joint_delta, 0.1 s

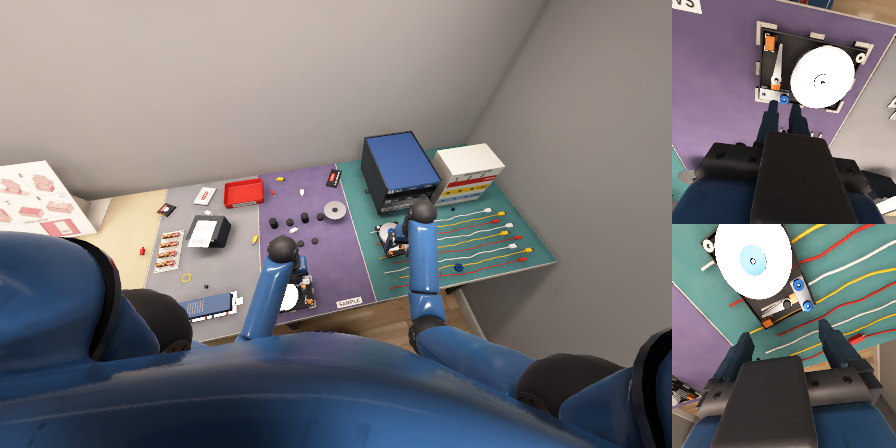R joints -5 10 100 0 -110 0, 491 -181 74, 0 1 -100, 8 -100 -1, 94. L joints -8 -16 126 0 -111 -153, 325 180 68, 0 0 -100, -32 95 0, 19. Torso joints 730. Base. Camera 98 9 821, 52 7 -85, 14 -99 0

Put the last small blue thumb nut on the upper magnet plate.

L500503509500488577527 B500500500
